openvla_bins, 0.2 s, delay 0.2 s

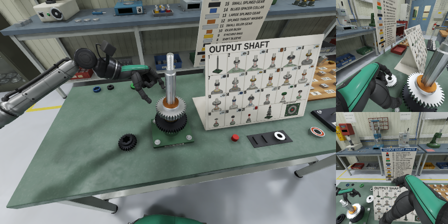R 299 -234 156, -59 48 65, 11 -75 65, 96, tips 15 -12 123, 21 106 124, 4 106 125, -13 107 122, -28 104 102. L -44 -70 455, 56 73 39, -54 68 -49, 45, tips 15 -6 124, 15 -88 126, 6 -43 73, -10 -41 63, -22 -40 58. Base. Camera 431, -3 -66 -75

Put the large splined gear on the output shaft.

128 128 128 128 128 128 255 128 128 128 128 128 128 128 128 128 128 128 128 128 128 128 143 124 157 134 143 139 132 128 128 128 128 128 128 128 128 128 128 128 129 128 128 128 128 128 128
